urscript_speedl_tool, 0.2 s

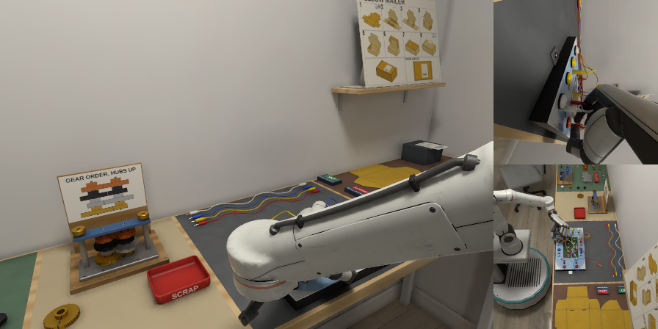R 189 381 510, 81 56 20, -16 -12 98, 0, tips 24 51 154, 26 82 156, 9 62 98, -14 57 90, -30 55 80. Base. Camera 419, -1 31 95, 100 3 0

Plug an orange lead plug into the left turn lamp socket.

speedl(in_tool([-0.038, 0.000, -0.007, 0.02, 0.05, 0.01]), a=5)
rq_move(246)
set_thumb([0.000, 0.000, 0.000])
set_index([0.000, 0.000, 0.000])
set_middle([-0.005, 0.002, 0.006])
set_ring([0.001, 0.001, 0.006])
set_little([-0.002, 0.003, 0.007])
set_base([0.000, 0.000, 0.00])
